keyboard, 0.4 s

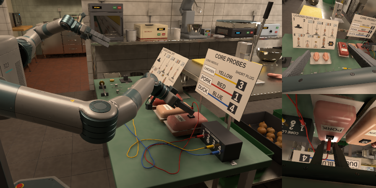R 231 441 860, 77 60 22, -28 0 96, 28. L -205 200 1289, 89 45 1, 19 -35 -92, 128. Camera 1309, 0 39 92, 100 -1 0

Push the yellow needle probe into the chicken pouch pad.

R> a76 r10 s6 i5 e6 j8 z2
